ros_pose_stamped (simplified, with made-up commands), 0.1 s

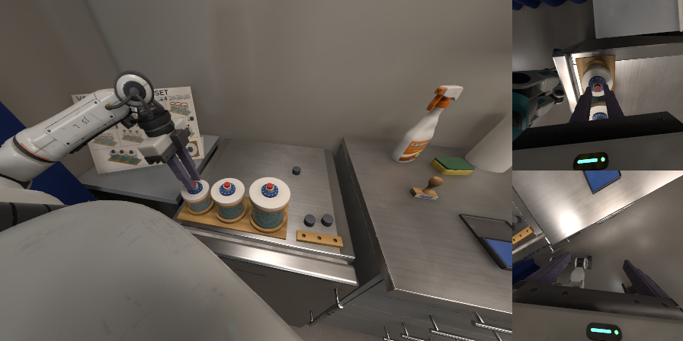R 400 -300 245, 0 0 -100, -11 -99 0, 128. L 283 421 121, 11 -18 -98, 85 53 0, 28. Base. Head 40 42. Camera 134 54 479, 57 48 -67, 64 -76 0
right_pose: {position: {x: 0.3999, y: -0.3001, z: 0.2450}, orientation: {x: -0.999, y: 0.055, z: -0.001, w: 0.002}}
right_gripper: {position: 0.1280}
left_pose: {position: {x: 0.2826, y: 0.4212, z: 0.1205}, orientation: {x: 0.481, y: 0.871, z: -0.051, w: 0.091}}
left_gripper: {position: 0.0281}
base: {forward: 0.0000, left: 0.0000, turn_left: 0.000}
head: {pan: 0.701, tilt: 0.733}

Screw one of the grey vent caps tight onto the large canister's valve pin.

right_pose: {position: {x: 0.4000, y: -0.3005, z: 0.2451}, orientation: {x: -0.999, y: 0.055, z: -0.001, w: 0.002}}
left_pose: {position: {x: 0.2904, y: 0.4103, z: 0.1483}, orientation: {x: 0.428, y: 0.898, z: -0.043, w: 0.088}}
left_gripper: {position: 0.0481}
base: {forward: -0.0001, left: 0.0000, turn_left: 0.000}
head: {pan: 0.699, tilt: 0.733}
